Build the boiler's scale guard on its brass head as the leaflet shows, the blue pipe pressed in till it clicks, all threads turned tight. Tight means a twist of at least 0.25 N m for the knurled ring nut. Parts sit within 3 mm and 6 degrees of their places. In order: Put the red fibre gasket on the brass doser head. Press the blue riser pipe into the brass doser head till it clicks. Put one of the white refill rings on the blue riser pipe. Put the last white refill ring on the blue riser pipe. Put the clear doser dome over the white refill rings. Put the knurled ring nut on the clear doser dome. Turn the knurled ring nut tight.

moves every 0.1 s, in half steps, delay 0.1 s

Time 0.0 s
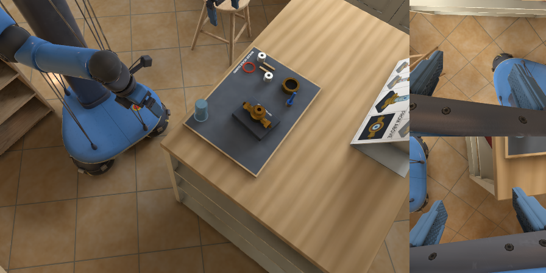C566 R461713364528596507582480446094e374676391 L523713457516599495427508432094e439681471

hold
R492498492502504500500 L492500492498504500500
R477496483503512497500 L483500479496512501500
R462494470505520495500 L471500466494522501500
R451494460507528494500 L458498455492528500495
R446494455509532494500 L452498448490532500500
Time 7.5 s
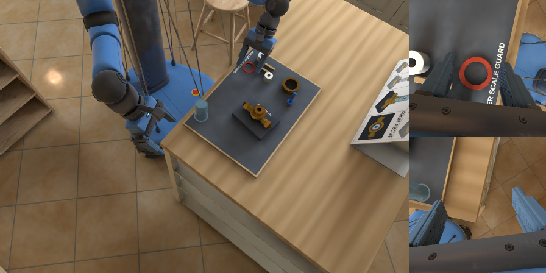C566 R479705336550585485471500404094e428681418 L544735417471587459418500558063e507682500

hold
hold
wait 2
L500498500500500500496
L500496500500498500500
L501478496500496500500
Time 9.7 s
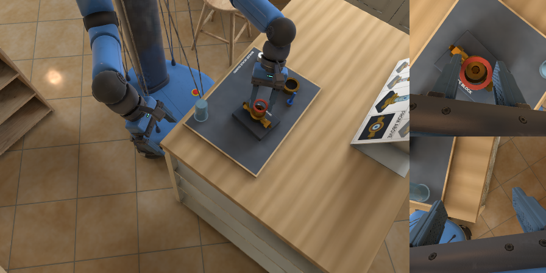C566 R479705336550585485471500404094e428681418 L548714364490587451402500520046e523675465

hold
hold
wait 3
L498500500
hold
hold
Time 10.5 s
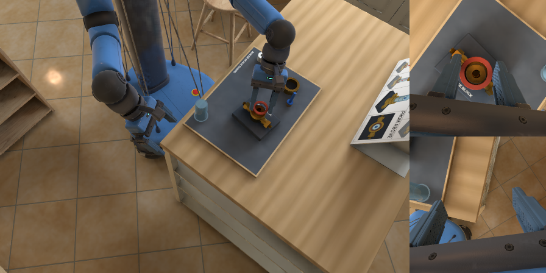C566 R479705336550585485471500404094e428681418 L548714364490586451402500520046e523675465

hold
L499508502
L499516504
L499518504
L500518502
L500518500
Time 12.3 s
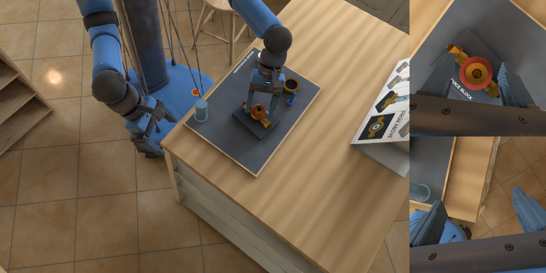C566 R479705336550585485471500404094e428681418 L548720364490586451402500520062e522676467

L501470512
L517460525500494500495
L538466538498488500500
L560478549496482501476
L578488555494478501500
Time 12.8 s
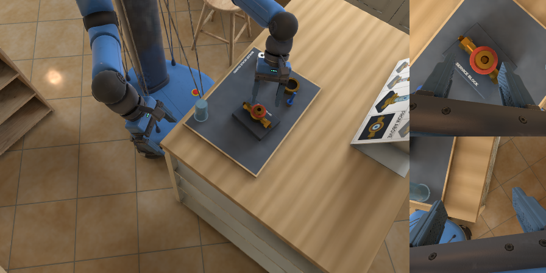C566 R479705336550585485471500404094e428681418 L558712374495585448400500510041e523677472

L586498557494476501482
L586502555496476499500
L573508546496478499500
L553514530496484499500
L531514517498490500500
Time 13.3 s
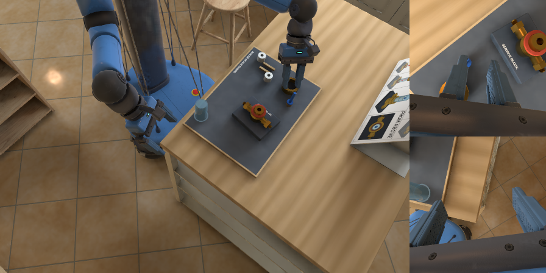C566 R479705336550585485471500404094e428681418 L577714386505583444400500491030e524679479

hold
L502500501
hold
hold
L502516491
L502534483
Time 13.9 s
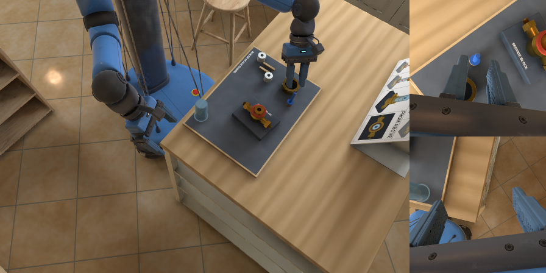C566 R479705336550585485471500404094e428681418 L578716385505583444400500490030e524679479

L501546479
L502550477
L501544481
L501534487
L500524492
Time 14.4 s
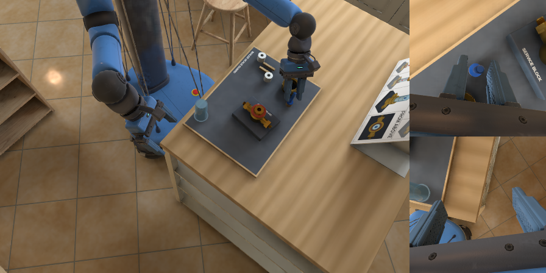C566 R479705336550585485471500404094e428681418 L578728380505583444400499490030e526678476

L500516494
hold
hold
L500500500500500500470
hold
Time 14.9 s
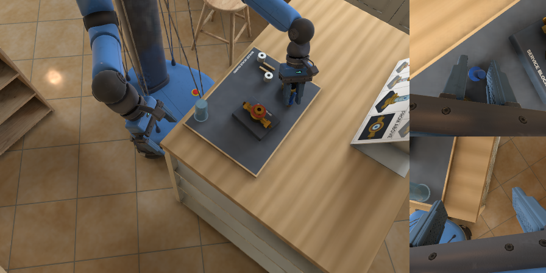C566 R479705336550585485471500404094e428681418 L578730379505583444400499490030e526678475

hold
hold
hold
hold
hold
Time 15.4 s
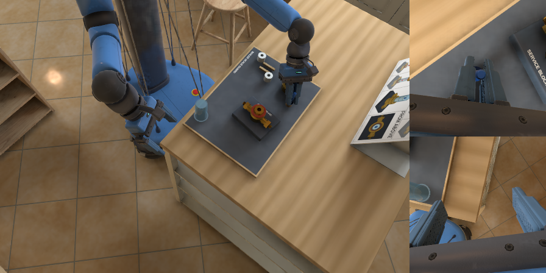C566 R479705336550585485471500404094e428681418 L578730379505583444400499490012e526678475

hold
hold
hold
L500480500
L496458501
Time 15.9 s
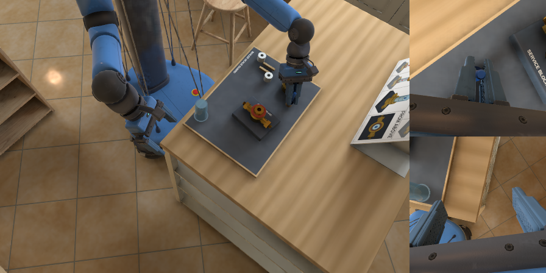C566 R479705336550585485471500404094e428681418 L578727379505583444400500490013e526678475

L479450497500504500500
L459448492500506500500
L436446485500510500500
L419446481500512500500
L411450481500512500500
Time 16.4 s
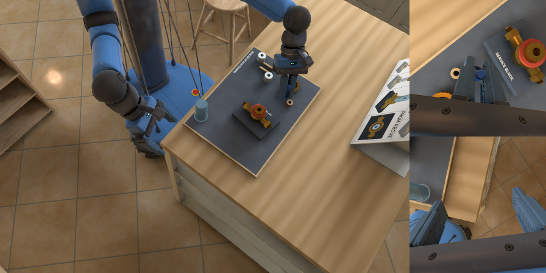C566 R479705336550585485471500404094e428681418 L565714376502583444400500497013e522679476

L413456483500512500500
L430474485500510502500
L452490489500506502500
L474496494
hold
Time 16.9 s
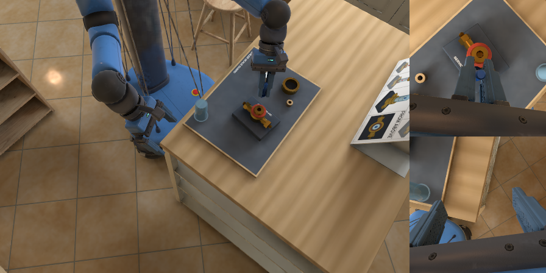C566 R479705336550585485471500404094e428681418 L549708373498583444400500504012e519679476

L500500500
hold
L501500498
L499504482
L498508466
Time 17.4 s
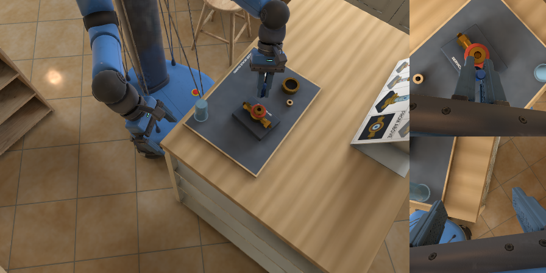C566 R479705337550585485471500404094e428681418 L549708371497583444400499504012e519679475

L498510459
L499510463
L499514480
L499520496
L499522502
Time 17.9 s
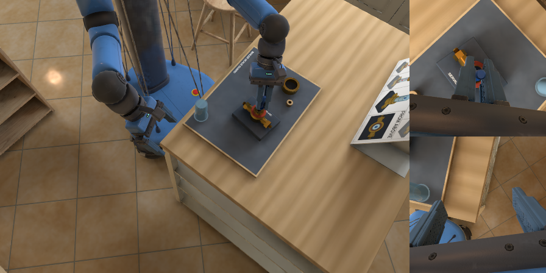C566 R479705336550585485471500404094e428681418 L548712364497583445400499504012e520677470

L500522502
L500514502
hold
hold
hold
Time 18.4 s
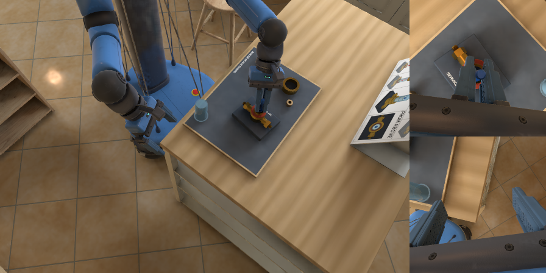C566 R479705336550585485471500404094e428681418 L548715364497583444400499504012e520677470

L500506500
L500514500
L500520502
L500526502
L500528502
hold
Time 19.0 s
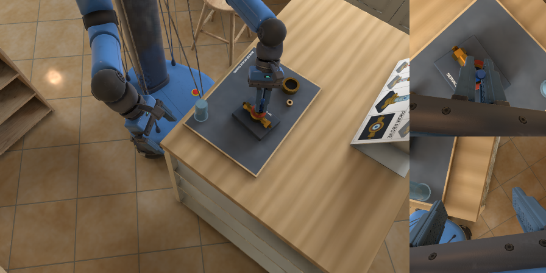C566 R478705337550585485471500404094e428681418 L548715364498582443400500504012e520677471

hold
L500536502
L500544502
hold
hold
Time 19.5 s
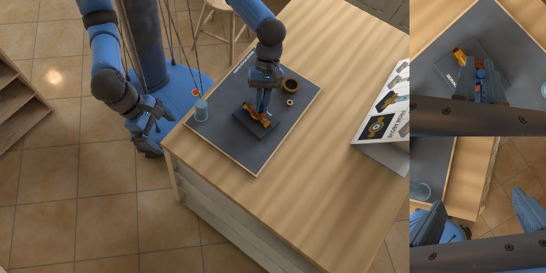C566 R478705337550585485471500404094e428681418 L548716364498581442400501504013e520677471

hold
hold
L500530502
L500518502
L500508502
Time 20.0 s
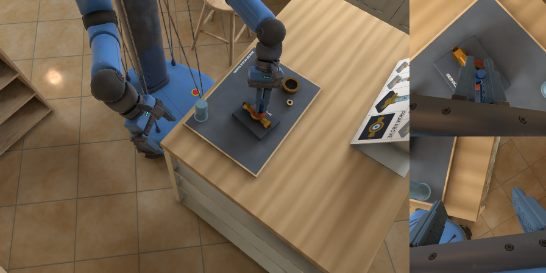C566 R478705337550585485471500404094e428681418 L548716364498582443400500504013e520677471

L500498502
L500496502
hold
hold
L500498502
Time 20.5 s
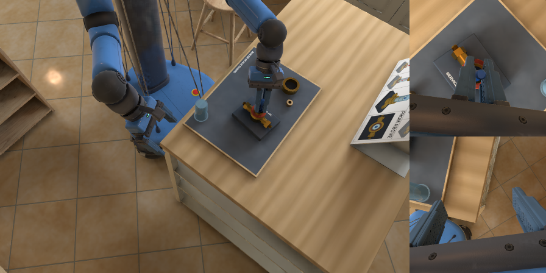C566 R479705336550585485471500404094e428681418 L548716364498583444400500504012e520677470

hold
hold
hold
L499498502500500500517
hold
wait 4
